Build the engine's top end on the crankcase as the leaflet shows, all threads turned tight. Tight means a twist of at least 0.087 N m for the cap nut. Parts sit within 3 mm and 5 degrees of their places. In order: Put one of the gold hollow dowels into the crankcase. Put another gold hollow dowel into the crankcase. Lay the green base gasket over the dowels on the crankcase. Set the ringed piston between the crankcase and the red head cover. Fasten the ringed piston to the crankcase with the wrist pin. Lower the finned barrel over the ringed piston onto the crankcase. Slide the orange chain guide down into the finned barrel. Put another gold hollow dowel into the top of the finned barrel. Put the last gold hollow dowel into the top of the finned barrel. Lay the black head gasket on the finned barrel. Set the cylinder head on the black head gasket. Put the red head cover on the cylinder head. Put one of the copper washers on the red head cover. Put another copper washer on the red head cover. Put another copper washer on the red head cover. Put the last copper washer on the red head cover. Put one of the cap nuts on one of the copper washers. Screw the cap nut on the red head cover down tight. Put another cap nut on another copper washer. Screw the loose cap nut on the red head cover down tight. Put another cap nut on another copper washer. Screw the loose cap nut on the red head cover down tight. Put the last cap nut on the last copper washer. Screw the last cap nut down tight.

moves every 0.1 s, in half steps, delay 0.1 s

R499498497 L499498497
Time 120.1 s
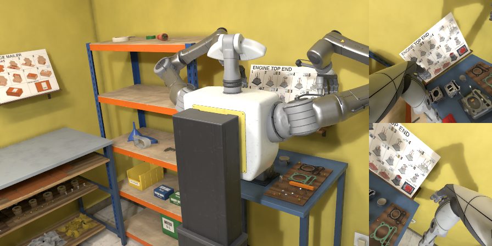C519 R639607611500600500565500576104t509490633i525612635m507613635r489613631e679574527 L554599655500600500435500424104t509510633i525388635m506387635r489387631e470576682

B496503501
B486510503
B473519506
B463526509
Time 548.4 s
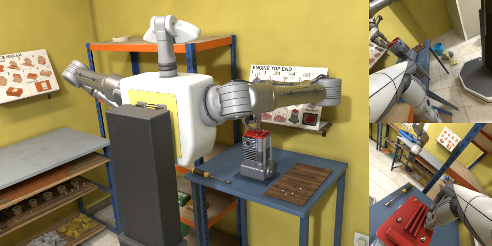C519 R570650650495600500418496557000t519544622i519565623m507547571r489544563e620585555 L450680649500600500406500535074t509510633i516388634m506453581r489457572e368566648

R501482496
R501484498t500502499i500497499m500500501r500501500
R499488497m500500502r500500502e498490506
R499492497
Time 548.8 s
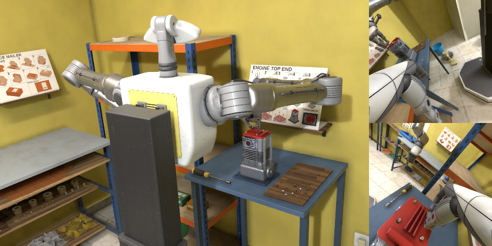C519 R570648649495600500418496557000t519544622i519564623m507548570r489545562e620584555 L451680649500600500406500535074t509510633i516388634m506453581r489457572e368566648

Rm500500502r500499502
hold
hold
R504500501
R504500506
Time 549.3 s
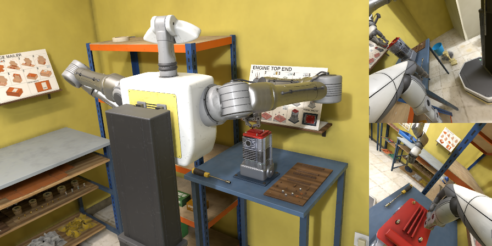C519 R570647650495600500418496557000t519544622i519564624m507548573r489544565e620583555 L451680649500600500406500535074t509510633i516388634m506453581r489457572e368566648

R504500508
R504500506
R503500503
hold
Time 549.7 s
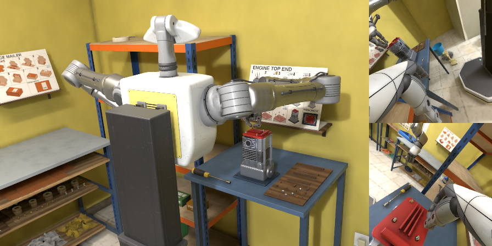C519 R571648652495600500418496557000t519544622i519564624m507548573r489544565e619584556 L450680649500600500406500535074t509510633i516388634m506453581r489457572e368566648

hold
R501498496
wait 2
R501500498
R501502498
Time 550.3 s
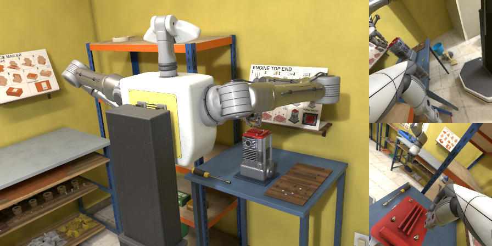C519 R571648652495600500418496557000t519544622i519564624m507548573r489544565e619584557 L450680649500600500406500535074t509510633i516388634m506453581r489457572e368566648

R501504498
R501504498
hold
hold
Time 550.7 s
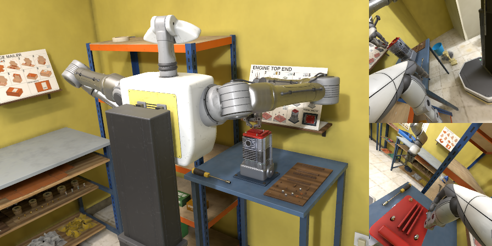C519 R571649652495600500418496557000t519544622i519564624m507548573r489544565e619584557 L450680649500600500406500535074t509510633i516388634m506453581r489457572e368566648

hold
R499500497
R499500496
hold
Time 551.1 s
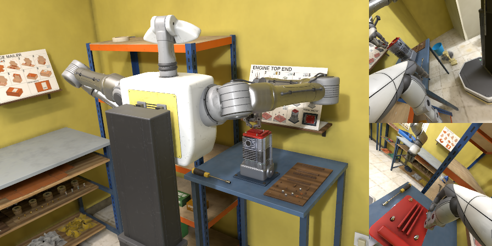C519 R571649652495600500418496557000t519544622i519564624m507548573r489544565e619585557 L450680649500600500406500535074t509510633i516388634m506453581r489457572e368566648

hold
R501500496
hold
hold
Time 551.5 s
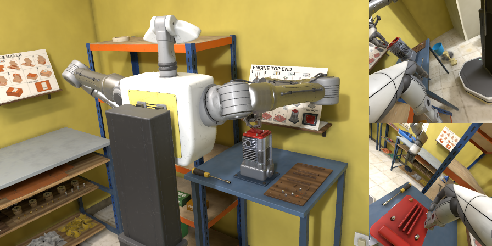C519 R571649652495600500418496557000t519544622i519564624m507548573r489544565e619585557 L450680649500600500406500535074t509510633i516388634m506453581r489457572e368566648

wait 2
R501502496
hold
R499502496
Rt501501500m500500501r500500501
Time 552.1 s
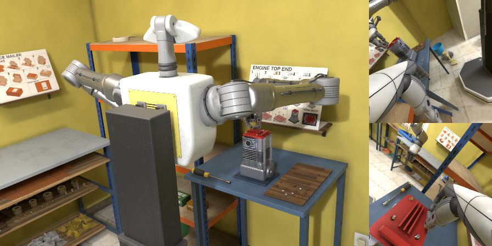C519 R571650652495600500418496557000t519544622i519564624m507548573r489544565e619585557 L450680649500600500406500535074t509510633i516388634m506453581r489457572e368566648

hold
hold
Rt500501500i500498499
Rt500500499i500501500m500500499r500500499
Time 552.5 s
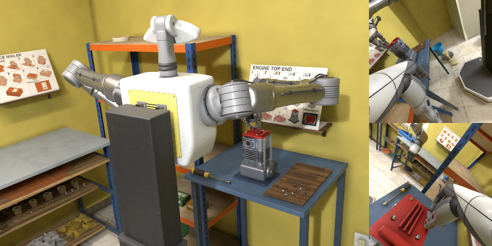C519 R571650652495600500418496557000t519544622i519564624m507547574r489544565e619585557 L450680649500600500406500535074t509510633i516388634m506453581r489457572e368566648

R501498496t500499500
hold
Rt500498500i500501500
Rt500498500i500502500
Rt500498500i500503500
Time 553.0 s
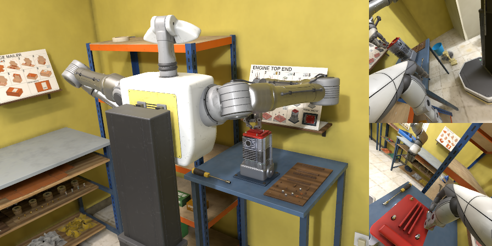C519 R571650652495600500418496557000t518543622i519566624m507547573r489544565e619585557 L450680649500600500406500535074t509510633i516388634m506453581r489457572e368566648

Rt500498500i500502500m500500501r500500501
R501492498t499495500i499500500m500500504r500499503
R501482498i500498500m500500506r500499505
R502472501i500497500r500499505
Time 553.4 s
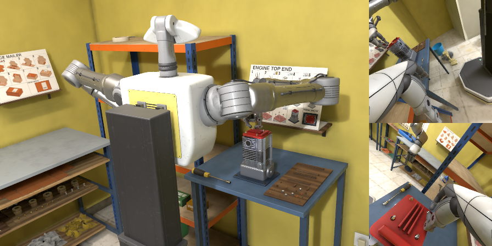C519 R571648652495600500418496557003t518538622i518567624m507547576r489543567e619584557 L451680649500600500406500535074t509510633i516388634m506453581r489457572e368566648

R506468506m499500502
R510470509m499500502
R508476509r500500501
R505486504
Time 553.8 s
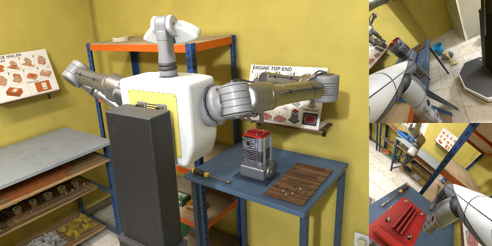C519 R573643654495600500418496557003t517537622i518565624m507547579r489543570e619582558 L450680649500600500406500535074t509510633i516388634m506453581r489457572e368566648

R502492501m500500501
hold
R501496496
hold
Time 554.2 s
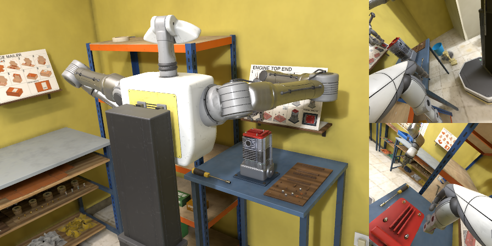C519 R573641655495600500418496557003t517537622i518565624m507547580r489543571e618582558 L450680649500600500406500535074t509510633i516388634m506453581r489457572e368566648

hold
hold
R509498480500504500500t500498501i500501500e507494485
R519498460500510500500e521488463
R532498435500516500500e530488434
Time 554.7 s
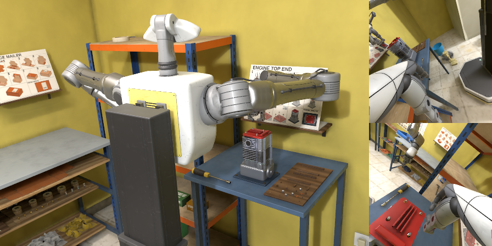C519 R575641652495600500420496560005t517536622i518566624m507547580r489543571e621580554 L450680649500600500406500535074t509510633i516388634m506453581r489457572e368566648

R540500416500520500500e534490414
R544496409502522501500i500499500e532482403
R544506405499524502500e527484399
R541512412499524502500e518484405
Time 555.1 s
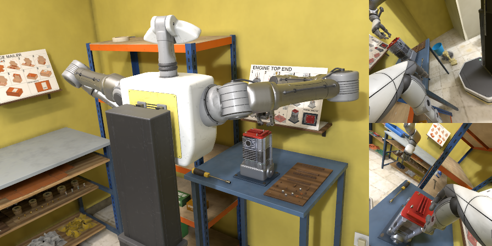C519 R585642633495600501431496572005t517535623i519566624m507547580r489543571e628576532 L451680649500600500406500535074t509510633i516388634m506453581r489457572e368566648

R539524418500524500500
R537538424498522499500
R534548429498522499500
R529564436500524500500
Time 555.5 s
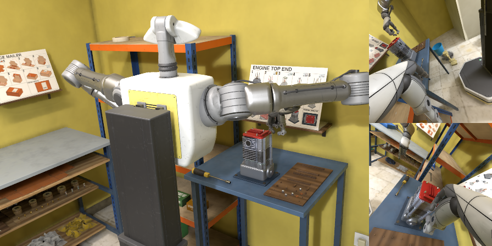C519 R593650616496600502445496584005t517535623i519566624m507547580r489543571e629576513 L451680649500600500406500535074t509510633i516388634m506453581r489457572e368566648

R527574442500524500500
R527580444500524500500
R524584445500524500500
R524584445500524500500
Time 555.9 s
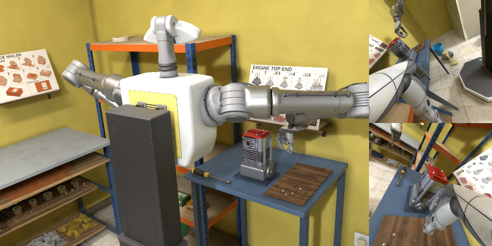C519 R599667604496600502462496592005t517535623i519566624m507547580r489543571e628585500 L451680649500600500406500535074t509510633i516388634m506453581r489457572e368567648

R526584445500524500500
R526584445501524498500
R526584447501524498500
R523582449501522498500
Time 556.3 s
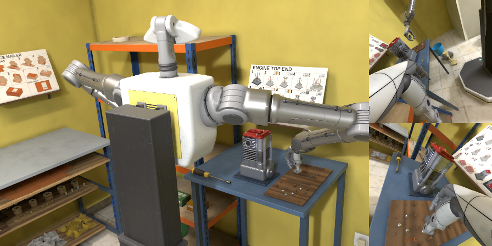C519 R604683594496600502477497597005t517535623i519566624m507547580r489543571e626594491 L451680649500600500406500535074t509510633i516388634m506453581r489457572e368567648

R521572454503520499500
R515552467501516498500
R509532480501510498500
R506518489
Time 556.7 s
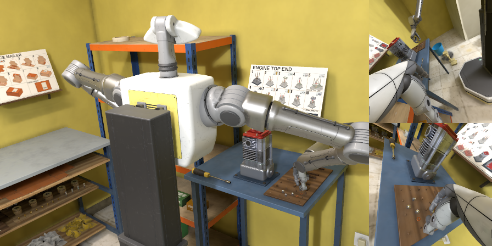C519 R608698585497600503491497600005t517535623i519566624m507547580r489543571e619608481 L451680648500600500406500535074t509510633i516388634m506453581r489457572e368567648

R502508494500502500500
R501502498500502500500
hold
hold
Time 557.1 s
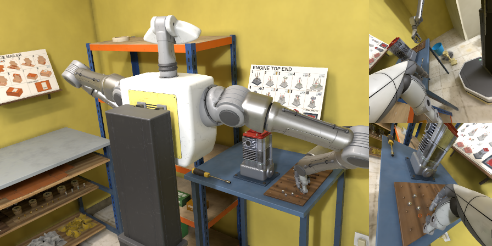C519 R609699585497600503492497600005t517535623i519566624m507547580r489543571e619609480 L451680649500600500406500535074t509510633i516388634m506453581r489457572e368567648

hold
hold
hold
R498498499
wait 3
R498500499
R494504498
R493506496
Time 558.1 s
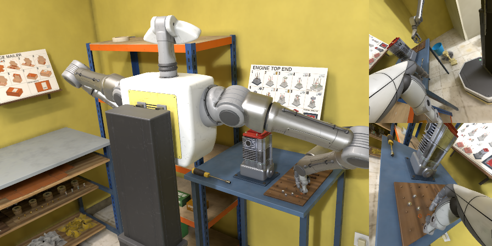C519 R608699585497600503492497600005t517535623i519566624m507547580r489543571e619610480 L451680649500600500406500535074t509510633i516388634m506453581r489457572e368567648

R491508495
R491508495500498500500
R493508496
R493508496
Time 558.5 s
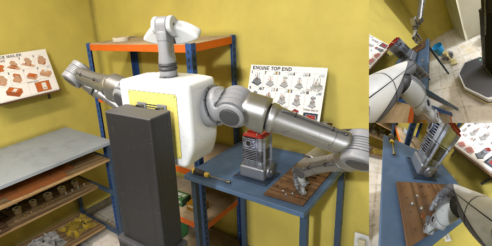C519 R607701584497600503492497600005t517535623i519566624m507547580r489543571e618611480 L451680649500600500406500535074t509510633i516388634m506453581r489457572e368567648

R493508496
R494508498
R494508498
R495508496
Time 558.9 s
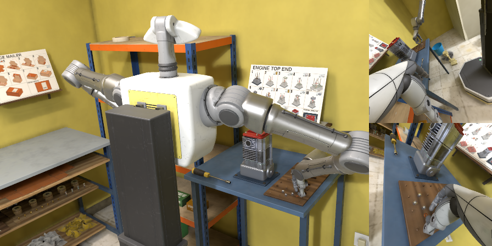C519 R606703584497600503491497600005t517535623i519566624m507547580r489543571e617613480 L451680649500600500406500535074t509510633i516388634m506453581r489457572e368567648

R495510496
R496510499
R498510499
R499506497
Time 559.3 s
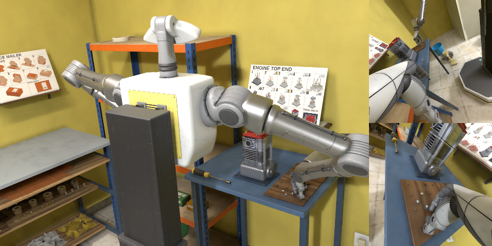C519 R605706584497600503491497600005t517535623i519566624m507547580r489543571e616615480 L451680649500600500406500535074t509510633i516388634m506453581r489457572e368567648

hold
R499502497500498500500
hold
hold
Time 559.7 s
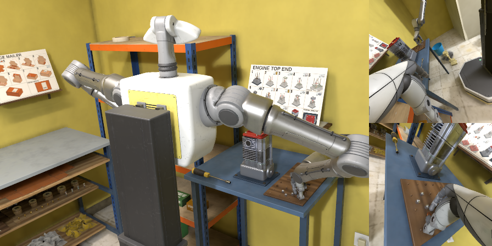C519 R605706584497600503490496599005t517535622i519566624m507547580r489543571e617615480 L451680649500600500406500535074t509510633i516388634m506453581r489457572e368567648

Rt500501500i500499500
Rt501505500i500496500
Ri500495500
Rt501505500
Rt501505500i501495500
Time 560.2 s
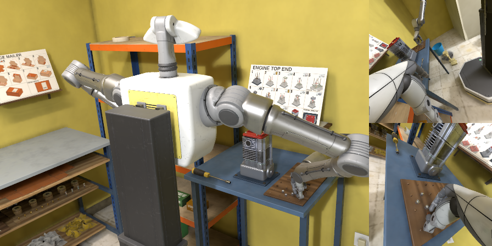C519 R605706584497600503490496599000t518540622i519564624m507547580r489543571e617615480 L451680649500600500406500535074t509510633i516388634m506453581r489457572e368567648

Rt501505500i501494500
Rt501505500
Rt500501500i500499500
Rt500503498i500496497m500500499r500500499
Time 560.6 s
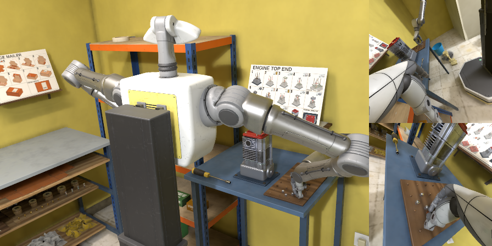C519 R605706584497600504490496599000t518543623i519562625m507547580r489543571e617615480 L451680649500600500406500535074t509510633i516388634m506453581r489457572e368567648

Rt501505497i501494496m500500497r500500497
hold
Rm500500496r500500497
Rm500500497r500500497
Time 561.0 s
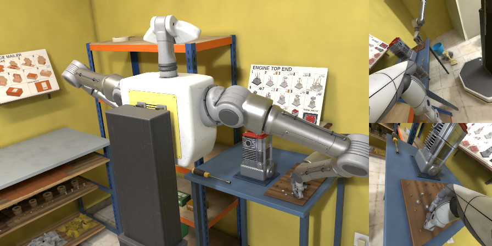C519 R605706584497600504490496599000t518543622i519563624m507547577r489543568e616615480 L451680649500600500406500535074t509510633i516388634m506453581r489457572e368567648

Rm500500497r500500497
Rt500505498m500500497r500501497
hold
R499494496m500500497r500501498
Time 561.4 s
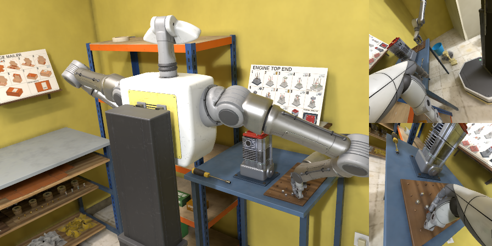C519 R605706584497600503490496599000t518543622i519563624m507547573r489544564e616615480 L451680649500600500406500535074t509510633i516388634m506453581r489457572e368567648

R499484496
R498474499500498500500t500504499i500495499m500501498r500501498
R496470505500494500500m500501500r500501500
R493460515500484500500i501496499m500500501
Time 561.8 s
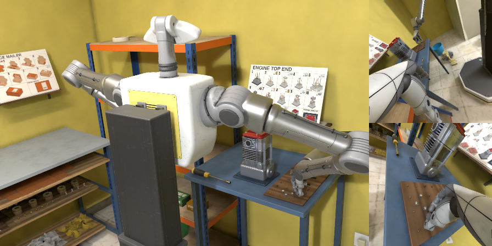C519 R604701584497600503488496599000t518543623i519562625m507548570r489545563e618611480 L451680649500600500406499535074t509510633i516388634m506453581r489457572e368567648

R490448524500474500500i501496498m500500502r500500502
R486438531500468500500m500500502
R487432534500466500500
R485428533499464502500i500495497
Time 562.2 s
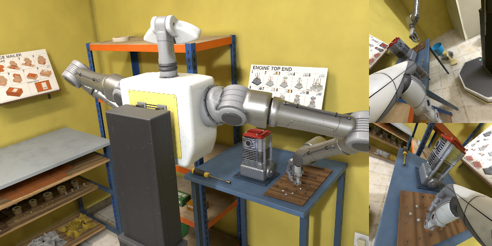C519 R602689591497600503466496594000t518543623i519562624m507548573r489545564e625595491 L451680649500600500406499535074t509510633i516388634m506453581r489457572e368567648

R486428531497464501500t500505498i501495497
R487428534498464499500t500505498i501494497m500500499r500500499e518402581
R485430533498464499500t500506498m500500498r500500498
R483428534497464501500t500506498r500501498
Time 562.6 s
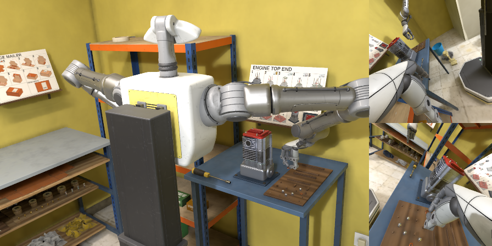C519 R600676597497600502445497584000t518543623i519562624m507548572r489545564e629579503 L451680649500600500406499535074t509510633i516388634m506453581r489457572e368567648

R483428534499462502500t500506498m500500498
R483428534499462502500t500506498
R484428535497464501500
R484432537497464501500
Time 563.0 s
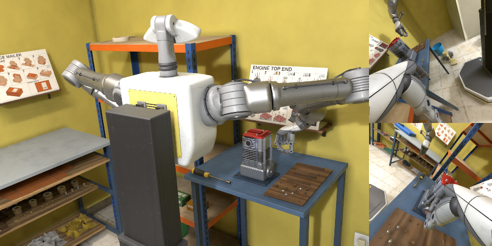C519 R596659606496600501423497563000t518543623i519562624m507548570r489546562e629571514 L451680649500600500406500535074t509510633i516388634m506453581r489457572e368566648

R481438540499462502500e497492562
R479448544499462502500
R478456549500464500500
R476470555498464499500
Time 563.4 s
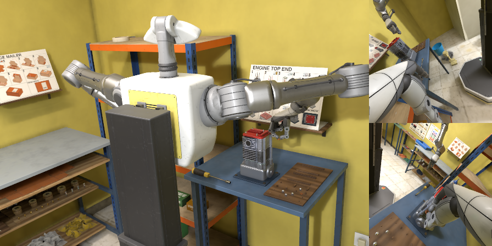C519 R592647616496600500408496539000t518543623i519562624m507548570r489546562e628570527 L451680649500600500406500535074t509510633i516388634m506453581r489457572e368566648

R474482561498464499500
R472490567500464500500
R471494568500464500500e465518606
R472498567500466500500e461514607
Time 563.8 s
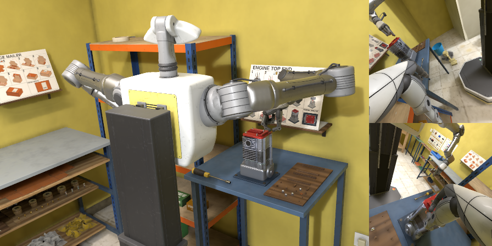C519 R586645631496600498401496512000t518543623i519562624m507548570r489546562e623575549 L451680649500600500406499535074t509510633i516388634m506453581r489457572e368566648

R474498561500470500500
R479498546501476498500
R488498525501484498500
R494498511t500505497i501495498r500500499
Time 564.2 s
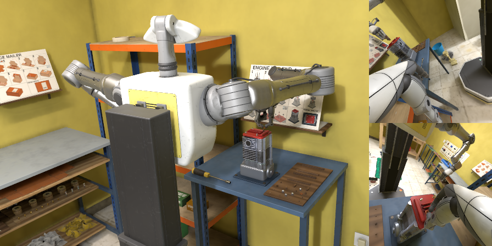C519 R581645642496600497400496494000t518543623i519562624m507548570r489546562e615577564 L450680649500600500406500535074t509510633i516388634m506453581r489457572e368566648

R499498504503498499500t500505498i501496499
R500498500503498499500t500504498m500500501r500499501
Rt500503498m500500502r500499502
R501500498500500500500t500503499m500500503r500499503
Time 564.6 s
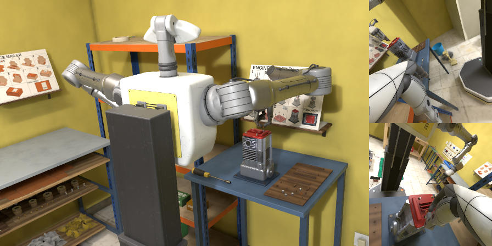C519 R581645643497600497400497492000t518544622i519562625m507547571r489545563e614577565 L451680649500600500406500535074t509510633i516388634m506453581r489457572e368566648

Rt500503499
R499498496
hold
hold
